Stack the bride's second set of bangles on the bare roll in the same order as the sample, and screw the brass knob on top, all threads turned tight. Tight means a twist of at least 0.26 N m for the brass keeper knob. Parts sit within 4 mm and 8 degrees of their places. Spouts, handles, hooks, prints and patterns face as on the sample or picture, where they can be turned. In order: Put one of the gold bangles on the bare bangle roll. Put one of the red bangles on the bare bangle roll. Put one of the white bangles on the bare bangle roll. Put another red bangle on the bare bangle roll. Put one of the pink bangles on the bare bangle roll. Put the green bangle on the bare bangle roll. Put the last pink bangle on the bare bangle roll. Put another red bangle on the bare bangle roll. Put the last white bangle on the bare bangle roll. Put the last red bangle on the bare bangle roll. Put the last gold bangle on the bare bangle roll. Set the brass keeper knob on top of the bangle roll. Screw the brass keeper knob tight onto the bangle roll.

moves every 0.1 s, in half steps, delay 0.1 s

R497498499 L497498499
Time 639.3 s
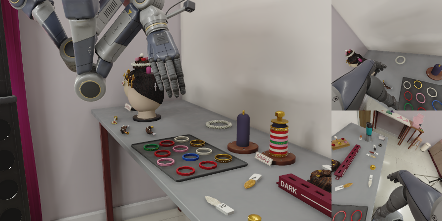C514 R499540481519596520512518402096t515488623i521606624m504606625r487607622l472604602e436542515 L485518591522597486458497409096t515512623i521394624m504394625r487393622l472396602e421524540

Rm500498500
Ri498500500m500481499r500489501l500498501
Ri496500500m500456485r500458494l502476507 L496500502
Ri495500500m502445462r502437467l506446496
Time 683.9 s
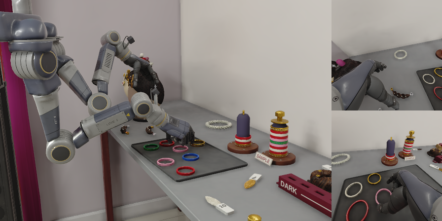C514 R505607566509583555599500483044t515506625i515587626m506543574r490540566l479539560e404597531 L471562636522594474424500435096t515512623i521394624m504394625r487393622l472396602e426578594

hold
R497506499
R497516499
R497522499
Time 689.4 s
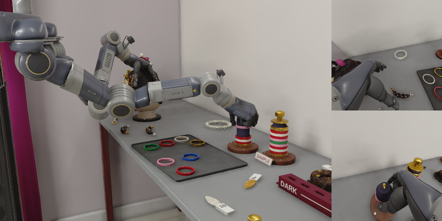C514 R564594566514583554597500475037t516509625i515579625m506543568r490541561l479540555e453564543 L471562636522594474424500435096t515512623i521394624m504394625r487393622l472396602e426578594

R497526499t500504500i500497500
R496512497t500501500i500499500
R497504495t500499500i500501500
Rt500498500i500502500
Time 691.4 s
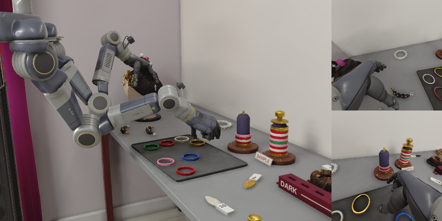C514 R526602561511584554598499482044t515506625i515587625m506543574r490541566l478539560e422589542 L471562636522594474424500435096t515512623i521394624m504394625r487393622l472396602e426578594

R402508524501492502500
R401508527501492502500
R400508525498494501500
R400510525498494501500
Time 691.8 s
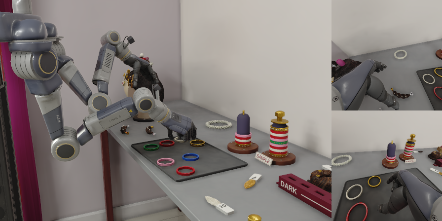C514 R504603566508584554599500486044t515506625i515587625m506543575r490541566l478539560e405597532 L471562636522594474424500435096t515512623i521394624m504394625r487393622l472396602e426578594

R403512523501494502500
R411514521
R432512517501496502500
R456508511
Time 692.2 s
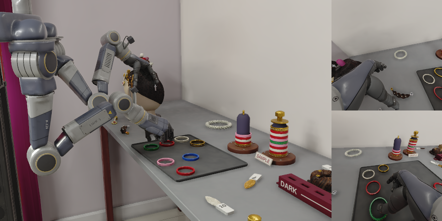C514 R484606571506584554599500490044t515506625i515587625m506543575r490541566l478539560e394601511 L471562636522594474424500435096t515512623i521394624m504394625r487393622l472396602e426578594

R478504505
hold
hold
hold
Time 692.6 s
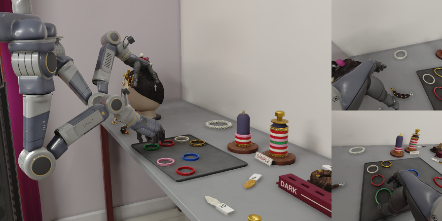C514 R478607572505584554600500491044t515506625i515587625m506543575r490541566l478539560e393601504 L471562636522594474424500435096t515512623i521394624m504394625r487393622l472396602e426578594

R497506499
R497514499
R497522499
R498524501
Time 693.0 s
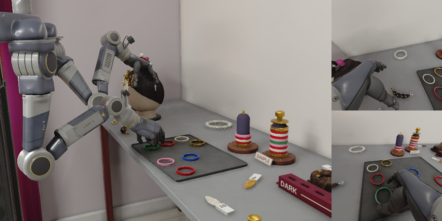C514 R478609572505584554600500491044t515506625i515587625m506543575r490541566l478539560e393601503 L471562636522594474424500435096t515512623i521394624m504394625r487393622l472396602e426578594

R498520501
R498512501t500502500i500495500
R497508499t500503500
Ri500495500
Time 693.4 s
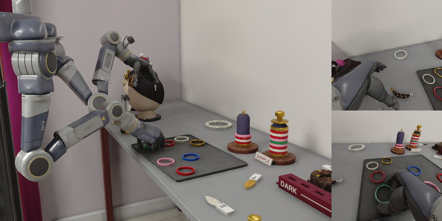C514 R478613572505584554600500491043t515506625i515585625m506543575r490541566l478539560e392600500 L471562636522594474424500435096t515512623i521394624m504394625r487393622l472396602e426578594

Rt500503500i500495500
Ri500495500
Rt499503500i500495500
Rt499503500i500495500
Rt499499500i500499500
Rt499503500i500496500m500500499l501500499
Rm500500497r500500498l501500498
Rt499504500r500500497l501500497
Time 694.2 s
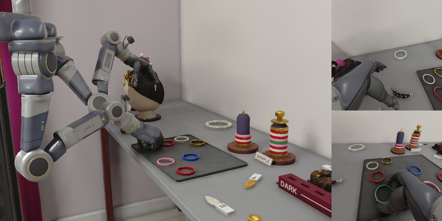C514 R478613572505584554600500491038t516508625i515579625m506543574r490541565l479539559e392600500 L471562636522594474424500435096t515512623i521394624m504394625r487393622l472396602e426578594

R499500498m500500497
R499488498t500504500m500500497r500500497l500501498
R504470500
R529448498
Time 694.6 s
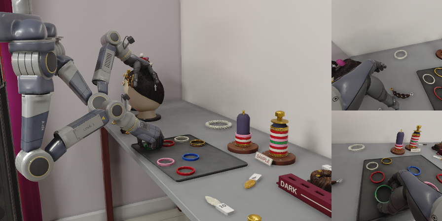C514 R478611572505584554600500491037t515508625i515579626m506543570r490540562l479540556e392600501 L471562636522594474424500435096t515512623i521394624m504394625r487393622l472396602e426578594

R557438496499502498500
R579442494500504500500
R589450492500506500500t500505500i500495500m500501499r500501499l500500499e556474636
R594454492500506500500
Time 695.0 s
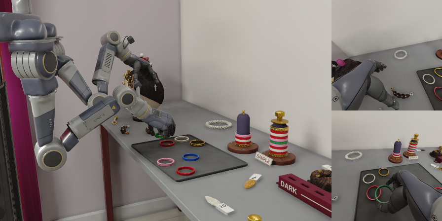C514 R492599571506584554599500489037t515509625i515579626m506543569r490541561l479540556e398600522 L471562636522594474424500435096t515512623i521394624m504394625r487393622l472396602e426578594

R594454492499506498500
R593454490499506498500
R593454490499508498500
R594452492499508498500
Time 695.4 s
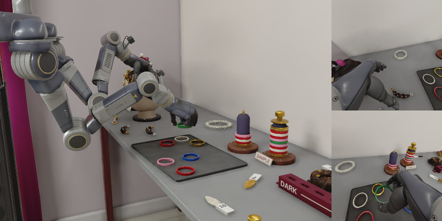C514 R512590570508584554599501485038t515509625i514578626m506544568r490541560l478540555e414591544 L471562636522594474424500435096t515512623i521394624m504394625r487393622l472396602e426578594

R592452493502508499500
R592454493502508499500
R594456492499508498500
R595464491499506498500e575434504
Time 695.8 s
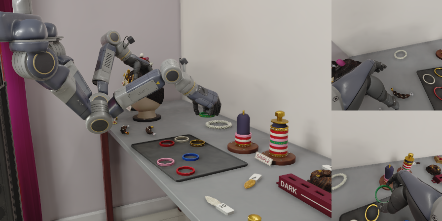C514 R533580568510584553598501480038t515509625i514578626m506544568r490541560l478540555e432578551 L471562636522594474424500435096t515512623i521394624m504394625r487393622l472396602e426578594

R598472492501506497500
R599484494502506499500
R594494492502506499500
R571500496
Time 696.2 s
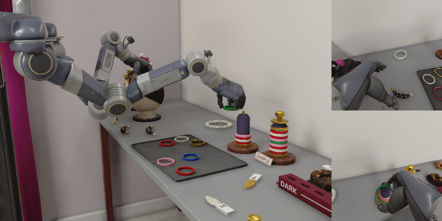C514 R555575567512584553597501477038t515509625i514578626m506544568r490541560l478540555e449563550 L471562636522594474424500435096t515512623i521394624m504394625r487393622l472396602e426578594

R545502498499504498500
R519502501
R503500501
hold
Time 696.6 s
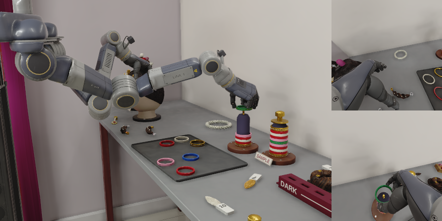C514 R564575566513584552597500475038t515509625i514578626m506544568r490541560l478540555e457556545 L471562636522594474424500435096t515512623i521394624m504394625r487393622l472396602e426578594

hold
hold
hold
R497508499
R497522499
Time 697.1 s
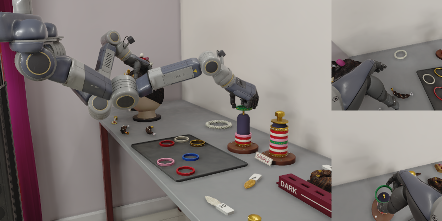C514 R564575566514584552597500474038t515509625i514578626m506544568r490541560l478540555e456556545 L471562636522594474424500435096t515512623i521394624m504394625r487393622l472396602e426578594

R498538501
R498550501
R497554499
R497554499
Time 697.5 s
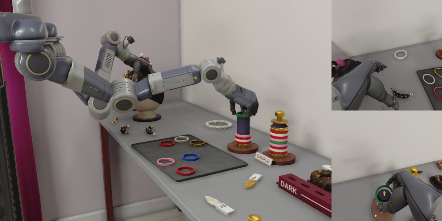C514 R564583566514584552597500475038t515509625i514578626m506544568r490541560l478540555e455559544 L471562636522594474424500435096t515512623i521394624m504394625r487393622l472396602e426578594

R497554499
R497550499
R497538499
R498524501t501503500i501497500
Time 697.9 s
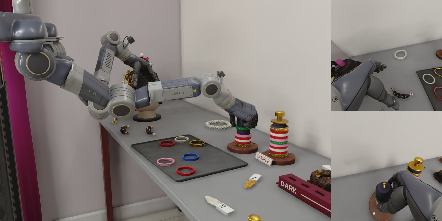C514 R564595566514584552597500474038t515508625i514578626m506544568r490541560l478540555e454563543 L471562636522594474424500435096t515512623i521394624m504394625r487393622l472396602e426578594

R496510497t500501500i500499500
R495502496t500499500i500501500
Rt500498500i500502500
Rt500497500i500504500
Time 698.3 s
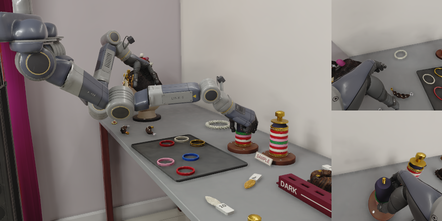C514 R564598566514584552597500474039t515508625i515579626m506544568r490541560l478540555e453565542 L471562636522594474424500435096t515512623i521394624m504394625r487393622l472396602e426578594

Rt500496500i500505500
Ri500508500m500500503r500500502l500500502
R498498496t500501500m500499504r500498503l501499503
R494496485i501503500m500499504r500498503
